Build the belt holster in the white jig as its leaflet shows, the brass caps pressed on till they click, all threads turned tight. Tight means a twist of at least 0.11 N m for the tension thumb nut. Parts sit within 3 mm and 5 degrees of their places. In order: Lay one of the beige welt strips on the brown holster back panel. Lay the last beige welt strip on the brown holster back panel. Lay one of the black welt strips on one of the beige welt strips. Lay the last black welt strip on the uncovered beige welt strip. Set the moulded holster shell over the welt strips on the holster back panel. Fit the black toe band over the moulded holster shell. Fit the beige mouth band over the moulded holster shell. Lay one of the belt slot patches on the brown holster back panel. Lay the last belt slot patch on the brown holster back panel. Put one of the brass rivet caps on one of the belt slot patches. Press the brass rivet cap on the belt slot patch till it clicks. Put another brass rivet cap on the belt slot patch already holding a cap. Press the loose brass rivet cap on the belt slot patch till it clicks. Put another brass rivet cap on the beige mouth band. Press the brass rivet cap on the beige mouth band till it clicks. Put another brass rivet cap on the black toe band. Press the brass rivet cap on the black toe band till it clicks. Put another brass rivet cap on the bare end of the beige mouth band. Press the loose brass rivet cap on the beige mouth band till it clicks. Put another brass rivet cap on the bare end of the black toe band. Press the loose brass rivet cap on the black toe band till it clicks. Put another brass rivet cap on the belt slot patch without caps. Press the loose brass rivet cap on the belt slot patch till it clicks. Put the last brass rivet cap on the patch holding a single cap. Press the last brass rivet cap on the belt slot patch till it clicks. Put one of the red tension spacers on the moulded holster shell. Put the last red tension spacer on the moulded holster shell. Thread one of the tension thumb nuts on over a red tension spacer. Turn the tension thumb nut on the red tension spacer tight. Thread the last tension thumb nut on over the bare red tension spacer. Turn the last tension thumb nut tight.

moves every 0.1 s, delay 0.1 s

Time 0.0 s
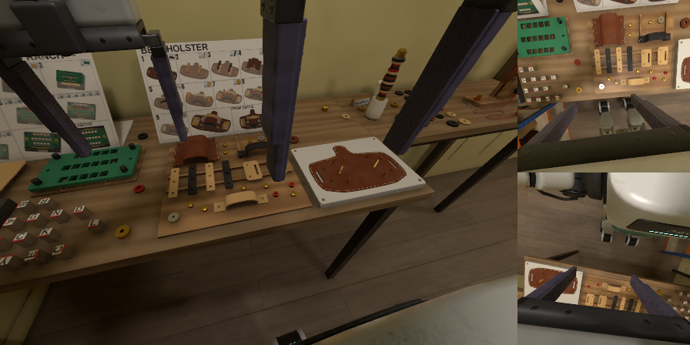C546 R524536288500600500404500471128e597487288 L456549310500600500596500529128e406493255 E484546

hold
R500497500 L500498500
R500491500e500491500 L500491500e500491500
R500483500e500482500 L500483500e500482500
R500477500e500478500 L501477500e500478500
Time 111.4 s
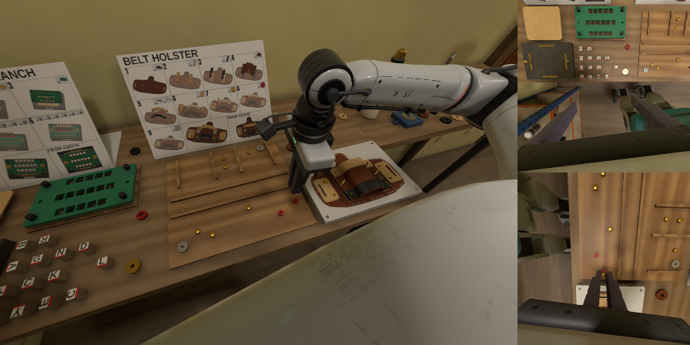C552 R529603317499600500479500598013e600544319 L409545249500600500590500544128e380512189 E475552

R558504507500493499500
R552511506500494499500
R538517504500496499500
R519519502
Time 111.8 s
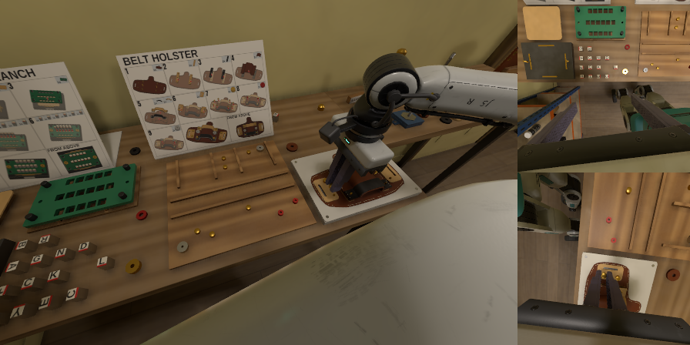C552 R550605319500600500470500595013e623540299 L409545249500600500590500544128e379512189 E475552

R505516501
R500510501500500500500
hold
R500501500
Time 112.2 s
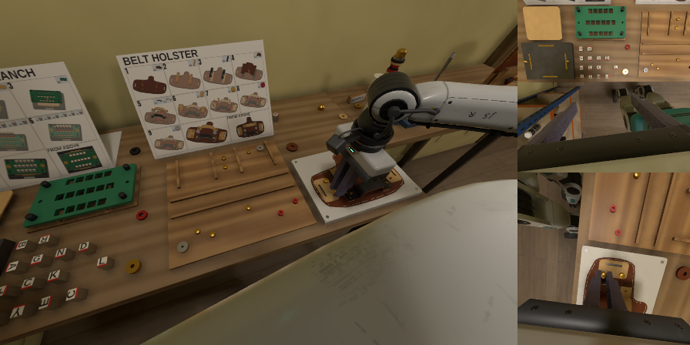C552 R555612320500600500469500595013e626539295 L409545249500600500590500544128e380512189 E475552

hold
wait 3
R500501500
R500503500
R500507500
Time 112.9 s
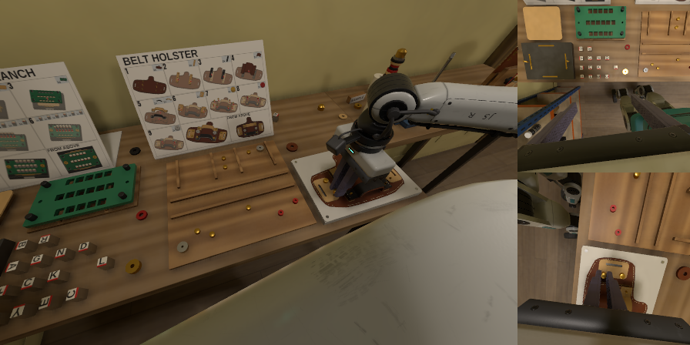C552 R555613320500600500469500595013e626539295 L409545249500600500590500544128e380512189 E475552

R500509500
R500507500
R500503500
hold
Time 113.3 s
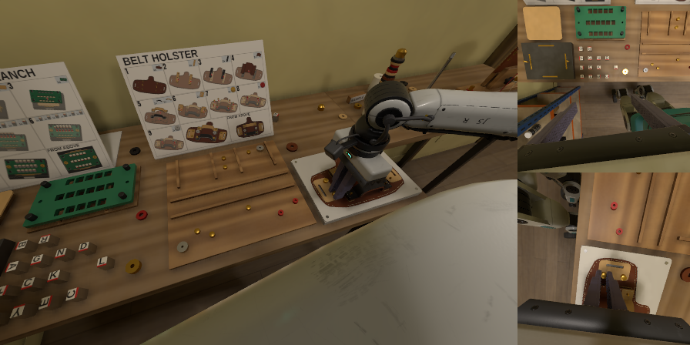C552 R555616320500600500469500595013e626540295 L409545249500600500590500544128e380512189 E475552

hold
R499500500500500500510
hold
hold
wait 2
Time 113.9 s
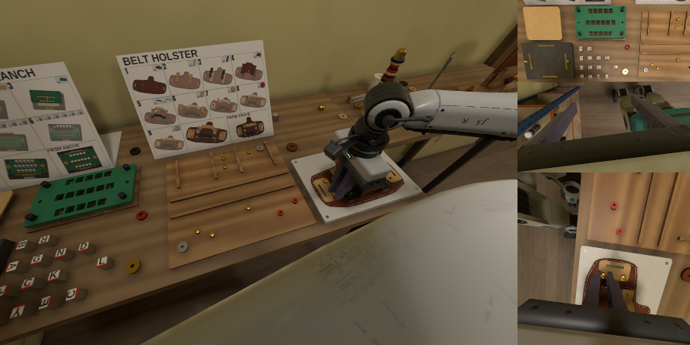C552 R555616320500600500469500595023e625540295 L409545249500600500590500544128e380512189 E475552

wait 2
R501498500
R501496499
R501494496
R502495492
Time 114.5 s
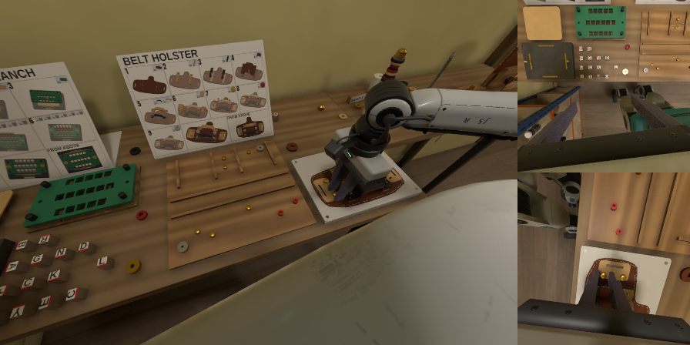C552 R555615320500600500469500595023e626540295 L409545249500600500590500544128e380512189 E475552

R503498491
R503502492
R501503495
R500503499
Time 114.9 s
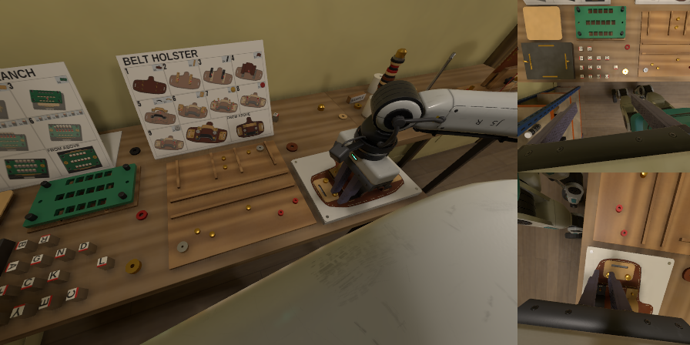C552 R556614316500600500469500595023e627539292 L409545249500600500590500544128e380512189 E475552

hold
hold
R500503500
R500505500
R500509500
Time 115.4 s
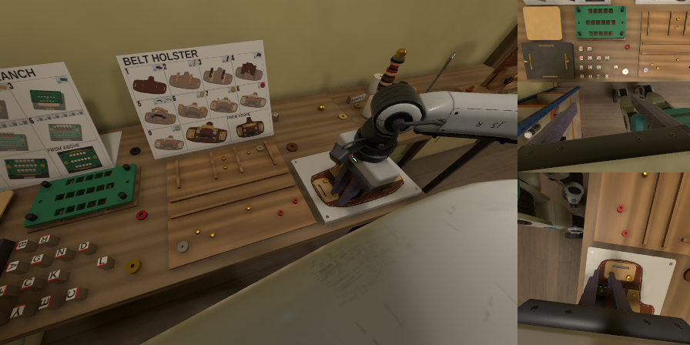C552 R556614316500600501469499595022e627539293 L409545249500600500590500544128e380512189 E475552

R501513499
R501514499
hold
hold
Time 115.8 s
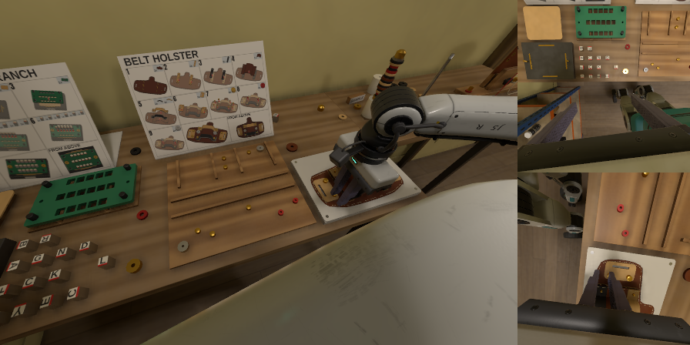C552 R556615317500600502469498595022e628539293 L409546249500600500590500544128e380512189 E475552

R501509500
R501503500
R500491500
R498479500499502500500
R484472498499510500500
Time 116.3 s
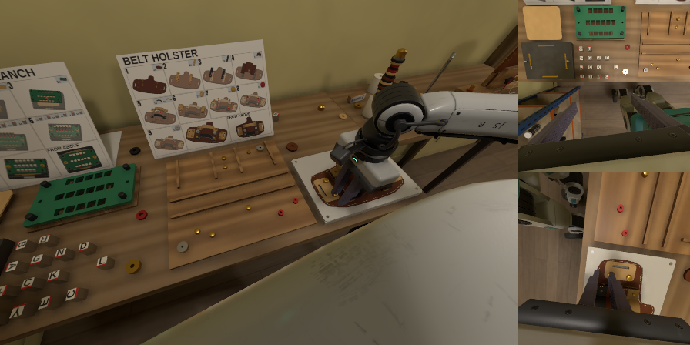C552 R556613316500600501469499595023e627539292 L409545249500600500590500544128e380511189 E475552

R468474498499520500500e477504535
R452485498500528500500
R443495497500534500500
R438500495500538500500
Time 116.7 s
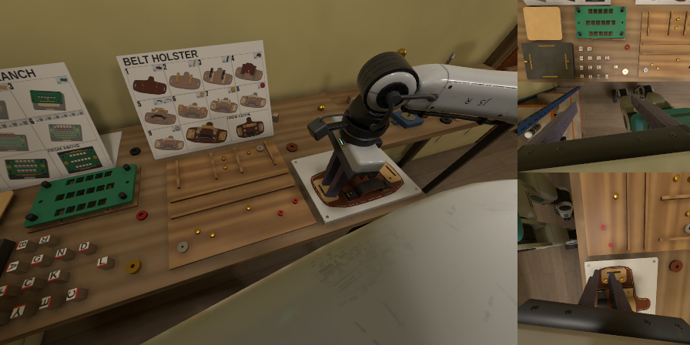C552 R543603315500600500496500600023e618541305 L409546249500600500590500544128e379512189 E475552

R437500496500540500500
R437501496500539500500e434507535
R438502496500536501500e436502526
R443508496500529501500e443506517
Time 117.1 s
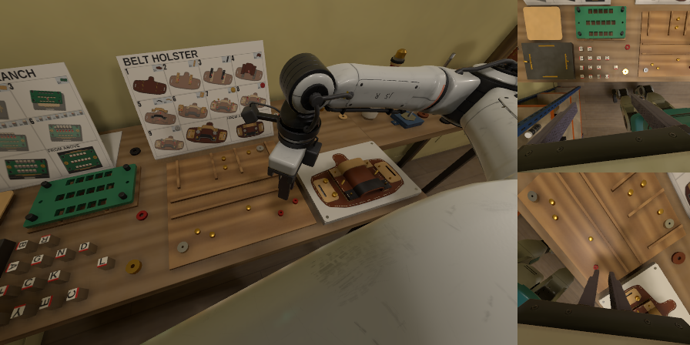C552 R516604313501600500551500586023e589546324 L409546249500600500590500544128e380512189 E475552

R453515496500520501500
R473520498501511501500
R490521500
R499515500
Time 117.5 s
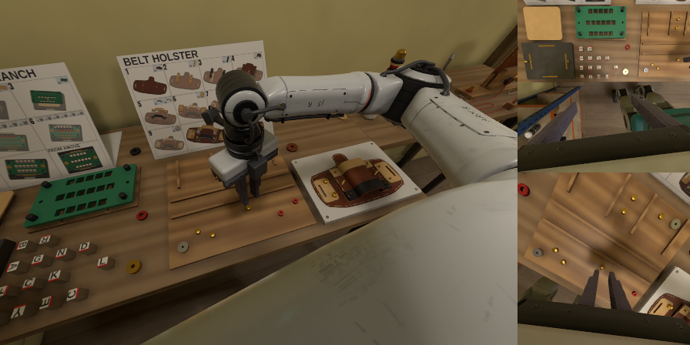C552 R498608312501600500575499566023e569549329 L409546249500600500590500544128e380512189 E475552

R500507500
hold
hold
hold
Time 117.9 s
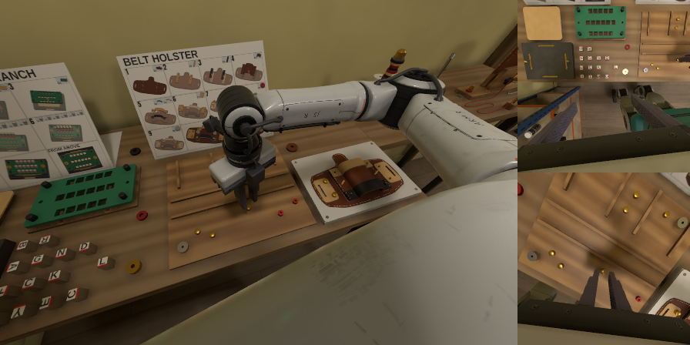C552 R496613312500600500576500565023e569551329 L409546249500600500590500544128e380512189 E475552

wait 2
R500502500
R500505499
R500510499
R499513499
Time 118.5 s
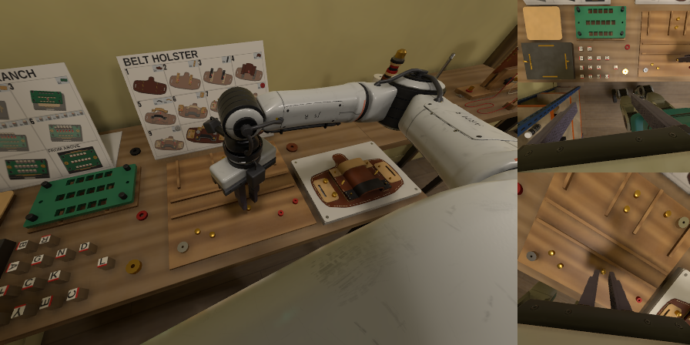C552 R496614312500600500576500565023e569552329 L409546249500600500590500544128e379512189 E475552

R499513500
R500512500
R500508500
R500504500
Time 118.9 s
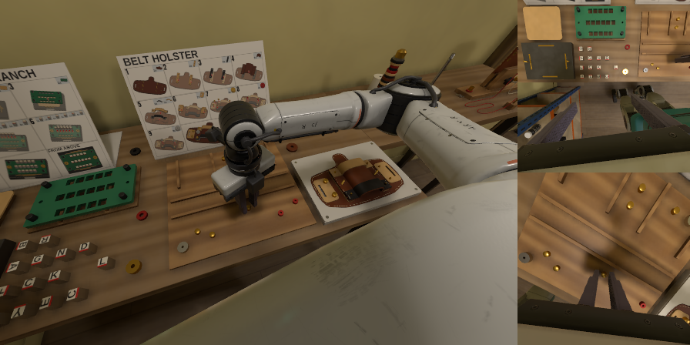C552 R496620311500600500576500565023e569554328 L409546249500600500590500544128e379512189 E475552

hold
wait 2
R500500500500500500477
hold
hold
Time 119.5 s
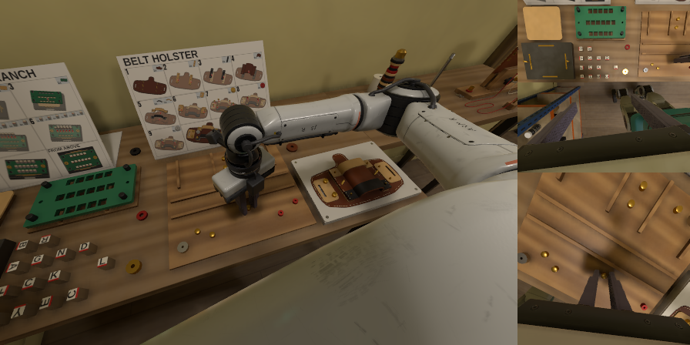C552 R496621311500600500576500565023e569555328 L409546249500600500590500544128e379512189 E475552

hold
hold
hold
R500498500
R500494500
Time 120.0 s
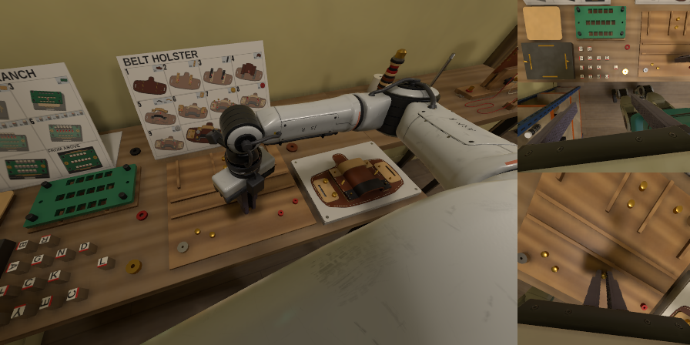C552 R496621311500600500576500565013e569555328 L409546249500600500590500544128e380512189 E475552

R500486500
R500478500
R504471502500497500500
R512466505499491500500
